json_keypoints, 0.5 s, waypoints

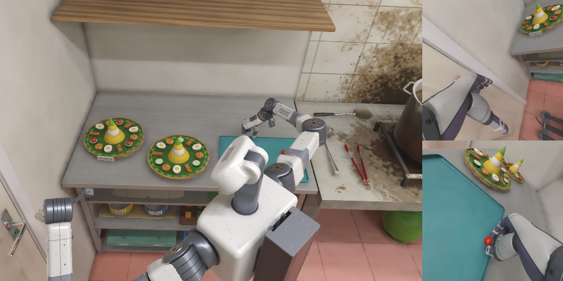R 479 -599 19, 0 -1 -100, 71 71 -1, 10, tips 15 29 125, 15 64 126, 6 44 72, -10 40 64, -21 39 58. L 492 386 245, 0 0 -100, -100 0 0, 96, tips 15 12 123, 21 -106 124, 4 -106 125, -13 -107 122, -28 -104 102. Base. Camera -299 550 1268, 49 -54 -68, -72 -70 4
{"right": {"points": [478.9, -597.7, 139.3, 468.0, -609.2, 19.4, 489.1, -588.0, 19.2], "thumb": [15.2, 29.1, 124.6], "index": [15.0, 64.0, 125.6], "middle": [6.4, 43.9, 72.3], "ring": [-9.6, 40.2, 64.1], "little": [-20.9, 39.2, 58.0]}, "left": {"points": [491.5, 386.2, 364.8, 433.5, 386.0, 244.8, 549.5, 386.1, 244.8], "thumb": [15.0, 12.0, 123.1], "index": [21.1, -105.7, 124.2], "middle": [4.0, -106.2, 125.3], "ring": [-12.6, -106.9, 121.5], "little": [-28.2, -104.4, 102.2]}, "base": [0.0, 0.0, 0.000]}

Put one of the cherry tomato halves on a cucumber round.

{"right": {"points": [490.2, -553.5, 175.8, 482.2, -560.3, 55.8, 496.9, -546.7, 55.8], "thumb": [15.3, 33.9, 123.8], "index": [15.2, 59.2, 124.4], "middle": [6.4, 43.9, 69.7], "ring": [-9.6, 40.3, 62.0], "little": [-20.8, 40.2, 56.2]}, "left": {"points": [491.6, 385.9, 364.9, 433.6, 385.8, 244.9, 549.6, 385.9, 244.9]}, "base": [-0.1, 0.0, 0.000]}
